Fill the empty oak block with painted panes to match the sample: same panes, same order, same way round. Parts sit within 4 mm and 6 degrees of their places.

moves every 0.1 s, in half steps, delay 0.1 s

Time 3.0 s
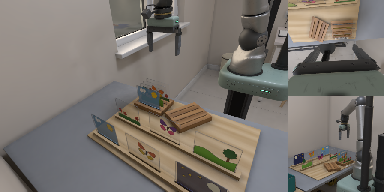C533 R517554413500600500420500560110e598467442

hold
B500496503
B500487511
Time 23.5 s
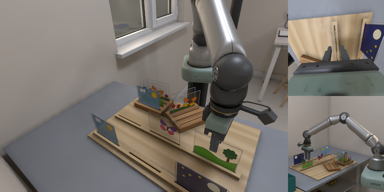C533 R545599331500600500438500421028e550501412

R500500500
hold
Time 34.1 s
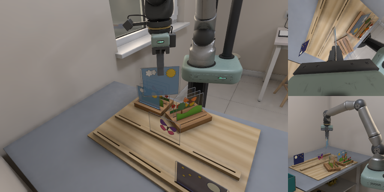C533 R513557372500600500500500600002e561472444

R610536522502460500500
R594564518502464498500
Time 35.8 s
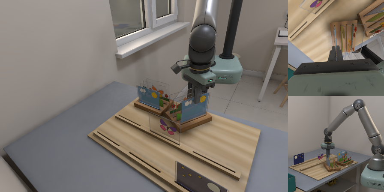C533 R543593377500600500462500592002e566473440

R500516500
R500516500
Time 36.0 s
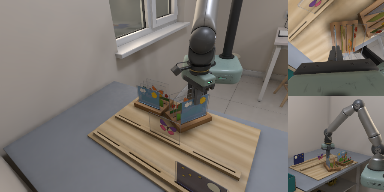C533 R543594377500600500462500592002e566474439

R500514500
R500508500
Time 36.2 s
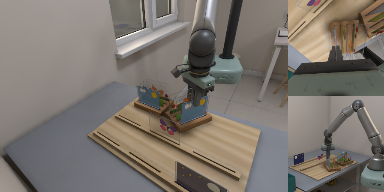C533 R543596377500600500462500592002e566475438

hold
hold
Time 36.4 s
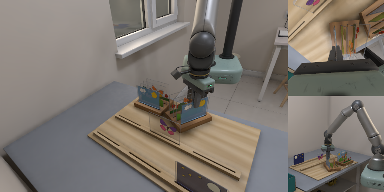C533 R543597377500600500462500592002e566475437

hold
R500500500500500500511
hold
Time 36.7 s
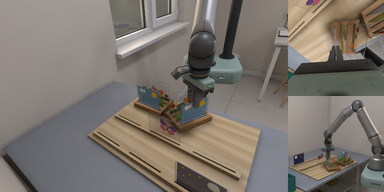C533 R543597377500600500462500592002e566475437

hold
hold
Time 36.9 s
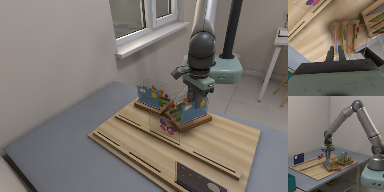C533 R543597377500600500462500592013e566475437

hold
hold
